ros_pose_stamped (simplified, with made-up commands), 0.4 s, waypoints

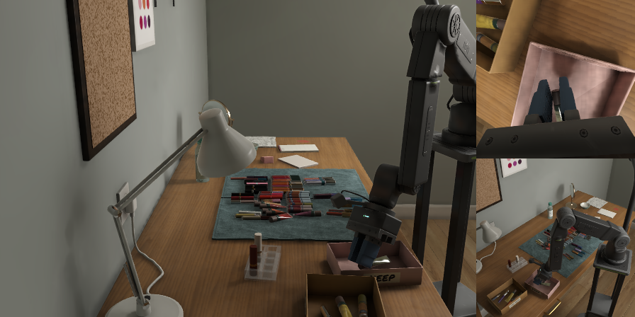R 394 165 730, 48 24 -85, 21 -96 -16, 14. Camera 920 1005 1247, -28 -91 -29, -95 30 -1
pose: {position: {x: 0.3935, y: 0.1646, z: 0.7301}, orientation: {x: -0.957, y: -0.082, z: -0.257, w: 0.104}}
gripper: {position: 0.0143}

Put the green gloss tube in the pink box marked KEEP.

pose: {position: {x: 0.3935, y: 0.1644, z: 0.7216}, orientation: {x: -0.957, y: -0.082, z: -0.257, w: 0.104}}
gripper: {position: 0.0253}
